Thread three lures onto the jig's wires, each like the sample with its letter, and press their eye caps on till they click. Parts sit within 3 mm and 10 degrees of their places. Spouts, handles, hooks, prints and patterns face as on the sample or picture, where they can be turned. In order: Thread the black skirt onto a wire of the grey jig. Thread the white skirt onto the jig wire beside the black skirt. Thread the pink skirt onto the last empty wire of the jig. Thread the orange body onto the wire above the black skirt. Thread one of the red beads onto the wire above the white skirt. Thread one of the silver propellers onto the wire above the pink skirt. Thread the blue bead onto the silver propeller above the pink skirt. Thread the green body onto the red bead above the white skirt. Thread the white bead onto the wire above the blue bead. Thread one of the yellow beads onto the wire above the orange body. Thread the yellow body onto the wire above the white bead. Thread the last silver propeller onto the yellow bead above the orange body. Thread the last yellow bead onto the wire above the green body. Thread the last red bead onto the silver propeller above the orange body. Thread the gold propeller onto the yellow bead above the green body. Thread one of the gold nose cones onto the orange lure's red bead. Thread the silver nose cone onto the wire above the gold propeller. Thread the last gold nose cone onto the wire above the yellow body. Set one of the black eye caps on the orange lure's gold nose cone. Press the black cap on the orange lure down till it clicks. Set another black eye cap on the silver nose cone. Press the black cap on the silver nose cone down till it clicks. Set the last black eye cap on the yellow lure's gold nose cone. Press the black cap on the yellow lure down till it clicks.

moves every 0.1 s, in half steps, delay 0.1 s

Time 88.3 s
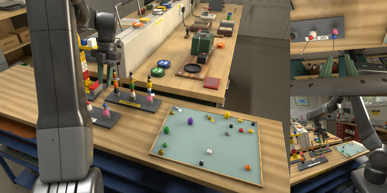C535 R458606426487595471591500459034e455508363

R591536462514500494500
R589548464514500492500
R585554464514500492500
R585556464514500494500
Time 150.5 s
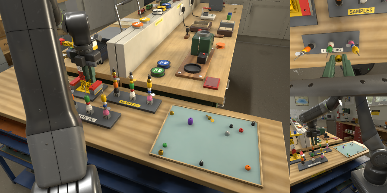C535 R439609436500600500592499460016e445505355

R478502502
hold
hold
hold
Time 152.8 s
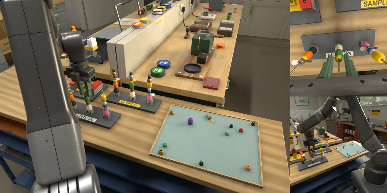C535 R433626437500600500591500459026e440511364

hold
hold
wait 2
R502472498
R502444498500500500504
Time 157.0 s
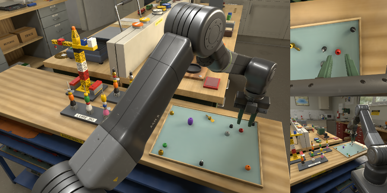C535 R593643402500600500591500459029e524535363

hold
hold
R496498500
R494496502
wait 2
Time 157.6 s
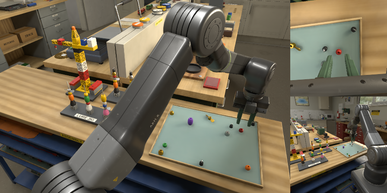C535 R592643403500600500591500459029e524535363

hold
R498526500
R498548500
R498548500
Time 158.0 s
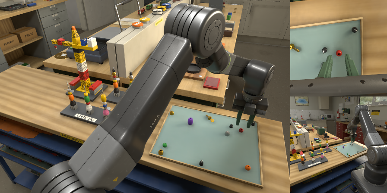C535 R592647403500600500591500459029e524536364

R500530498
R498514498
hold
hold
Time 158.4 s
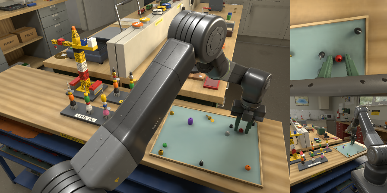C535 R592653403500600500591500459029e526540366

R498498500500500500483
hold
hold
hold
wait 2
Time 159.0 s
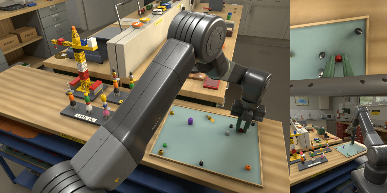C535 R592653403500600500591500459016e526540366

hold
R498498498500500500494
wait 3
R496470500
R488442502
R454436509
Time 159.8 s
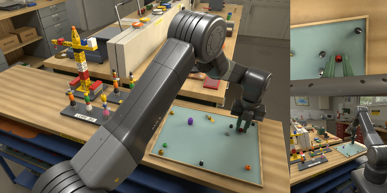C535 R592650403500600500591500459016e526539365

R420446518
R403458524
R395468526
R393476526
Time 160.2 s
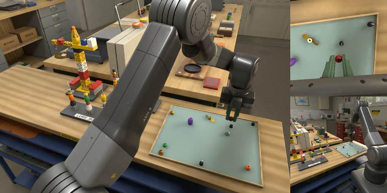C535 R578638406500600500591500459016e514527363

R393478526
R393478524
R393478524
R393478526
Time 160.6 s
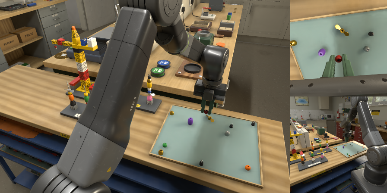C535 R554634412500600500591500459016e499518363

R393478526
R393476524
R395476524
R395478526
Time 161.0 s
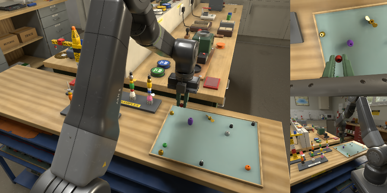C535 R530629418500600500591500459016e485511362

R393478526
R393478524
R395478524
R395478524
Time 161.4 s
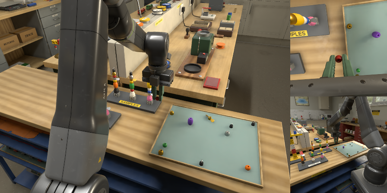C535 R506624424500600500591500459016e473507360

R395478524
R395476524
R395476524
R395478524
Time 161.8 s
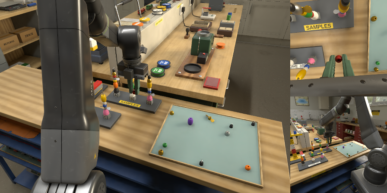C535 R483619430500600500591500459016e462505358

R395478524
R395478524
R395478524
R395478524
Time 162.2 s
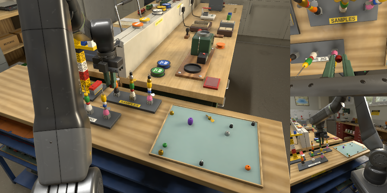C535 R459615435500600500591500459016e452505358

R395478524
R395480524
R397484524
R399488524
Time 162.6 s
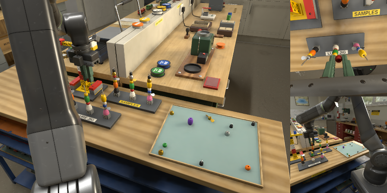C535 R435610441500600500591500459016e443508360

R404492522
R426498516
R452502511
R478502504
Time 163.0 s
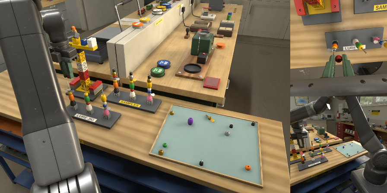C535 R415609446500600500591500459016e434512363

hold
hold
hold
hold
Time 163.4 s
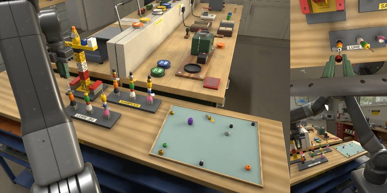C535 R412609447500600500591500459016e432513364

hold
R502498496
R504498496
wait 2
R502498498
hold
R502502498
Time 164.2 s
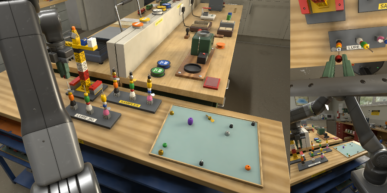C535 R412609447500600500591500459016e432513364

R502514496
R502522496
R500520498
R500522498
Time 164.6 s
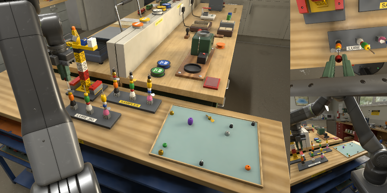C535 R412613446500600500591500459016e432514365

R500536498
R502544498
R502540498
R502526498500500500510
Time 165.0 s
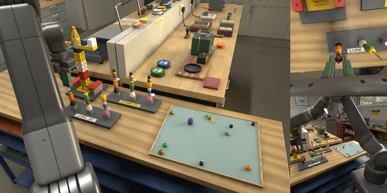C535 R412621446500600500591500459016e431516367

R500512498500500500509
hold
hold
hold
hold
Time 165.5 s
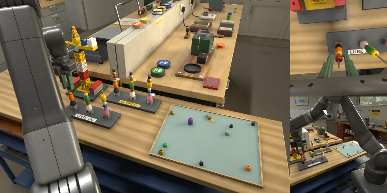C535 R412624446500600500591500459026e430517369

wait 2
R502472498
R504442498
R512420496
R526414493500498500500
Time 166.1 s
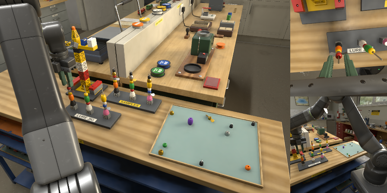C535 R413618446500600500591500459025e431515367

R560446489500494500500
R590484484500488500500
R604510482500484500500
R604520482500484500500
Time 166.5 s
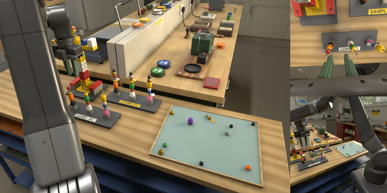C535 R425606444500600500593500464025e439509361

R604524482500482500500
R604524482500482500500
R604524482500482500500
R602526482500482498500
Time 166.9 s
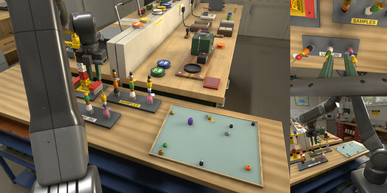C535 R448611441499600500597501477025e448507360

R602526482500482498500
R602526480500482498500
R604526480502482500500
R604524482502482500500
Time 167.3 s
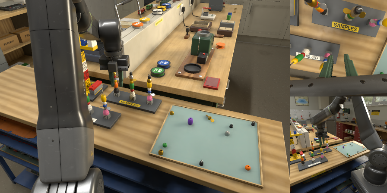C535 R470617438499600500600500491025e457507362

R602524482500484498500
R602526482500484498500
R602526480500482498500
R602526480500482500500
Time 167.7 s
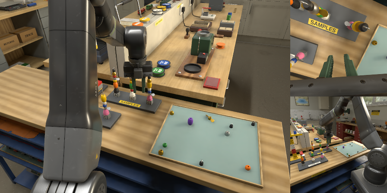C535 R493623434499600500600501504025e467509364

R602526482500482500500
R602524482500482498500
R602524482500482498500
R602526482502482498500
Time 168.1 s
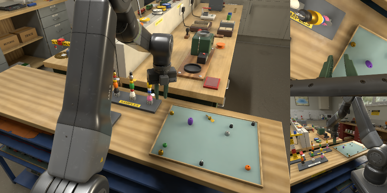C535 R516629431499600500598501518025e479514368

R602526482500482500500
R602526482500484500500
R602526482500484498500
R600524482500482498500
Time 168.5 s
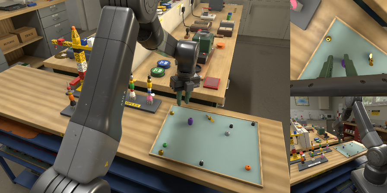C535 R539636427499600500595501531025e492520371

R596524482502486498500
R590524484502492498500
R568516486500496500500
R544510491
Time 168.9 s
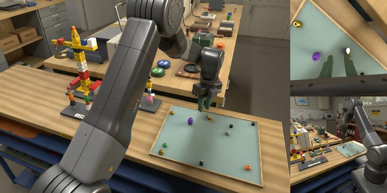C535 R560641424500600500591500541025e505528372

R520504496
R504500498
hold
hold
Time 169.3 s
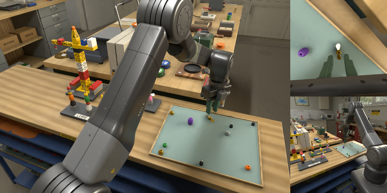C535 R567643423499600500591501541025e509531373

hold
hold
R496498500
hold
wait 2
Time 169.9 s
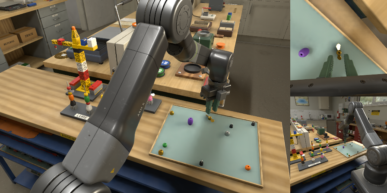C535 R566643423500600500591500541025e509531373

R498526498
R498550498
R500546500
R500530498
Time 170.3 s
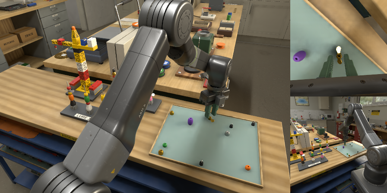C535 R566650423499600500591501541025e510534374

R498514498
hold
hold
R500498498500500500485
hold
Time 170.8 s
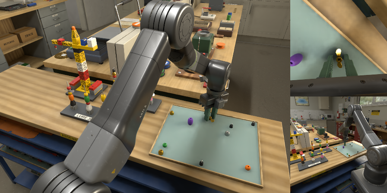C535 R566653423500600500591500541025e511536376

hold
hold
hold
hold
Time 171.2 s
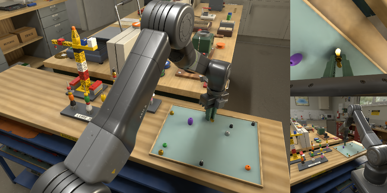C535 R566653423499600500591501541014e511536376

hold
R498498498500500498496
R498498498500500498504
hold
hold
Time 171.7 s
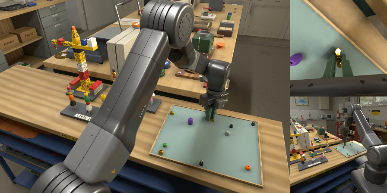C535 R566653423500600500591500541013e511536376

R484480502
R466460505500498500500
R436452505500492500500
R410458508500488502500
R398462510500484500500
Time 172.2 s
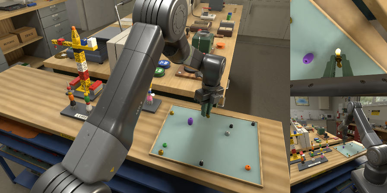C535 R559646423500600500590500544013e505530374

R396464510500482500500
R396464510500482502500
R396464510500482502500
R396464510500482500500
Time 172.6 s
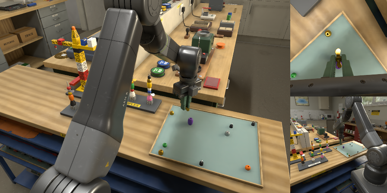C535 R536638426500600500584500555013e491520371

R396464510500482500500
R398466510500482502500
R398466510500482502500
R398464510500482500500
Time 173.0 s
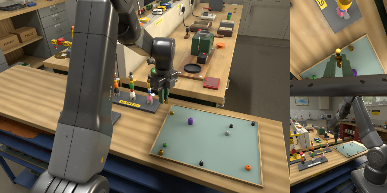C535 R513631429500600500575500566013e477513367

R396464510500482500500
R396464510500482502500
R398464510500482502500
R398466510500482500500
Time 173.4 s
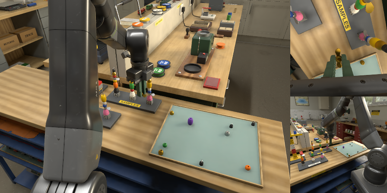C535 R490623431500600500565500576013e465508362

R398464510500482500500
R398464508500482502500
R398466508500482502500
R398470510500482500500
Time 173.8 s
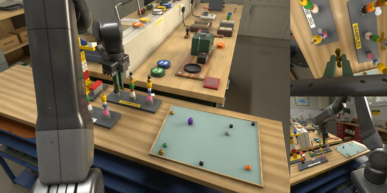C535 R467615434501600500554500584013e456505357

R396472510500482500500
R398478510500486502500
R406486508500490502500
R430494506
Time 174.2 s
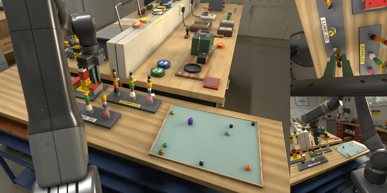C535 R444610436501600500543500590013e447505356

R454500503
R478502500
hold
hold
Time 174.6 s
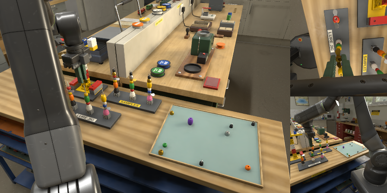C535 R433609437501600500541500591013e442506357

hold
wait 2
R504498498
hold
hold
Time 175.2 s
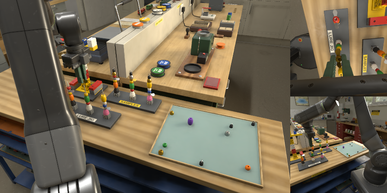C535 R433609437500600500541500591013e442506357

hold
R500510498
R500520496
R500522496
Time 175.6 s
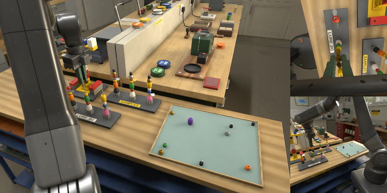C535 R433611437500600500541500591013e442506357

R502522498
R502532498
R502540498
R500538498
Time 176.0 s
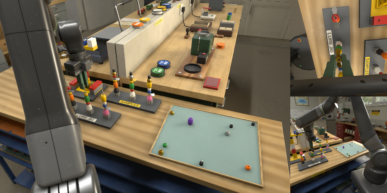C535 R433618437500600500541500591013e441508359

R500530498500498500510
R500516498502498500508
R502504498502500500500
hold
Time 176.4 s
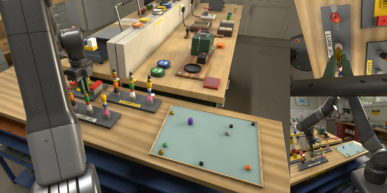C535 R433623437500600500540500592014e440510362

hold
R500498498
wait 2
R500472498
R504446496500502500510
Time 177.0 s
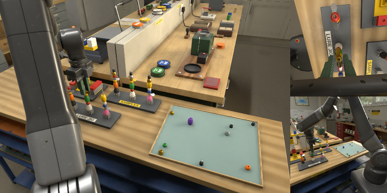C535 R433623437500600500540500592021e440510362

R522438482500508500500
R539450467500514500500
R553470457500524500500
R559488453500534500500
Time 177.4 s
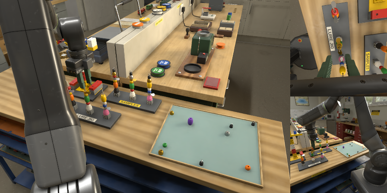C535 R437612434500600500546500589031e444505355

R559498453500536500500
R559502453500536500500
R559506453500536500500
R559510453500536500500
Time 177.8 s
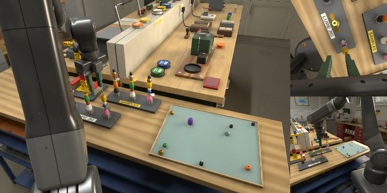C535 R450611424500600500567500574031e450500347

R559514453500536500500
R559516453498536500500
R559518453500536500500
R557522453500538498500
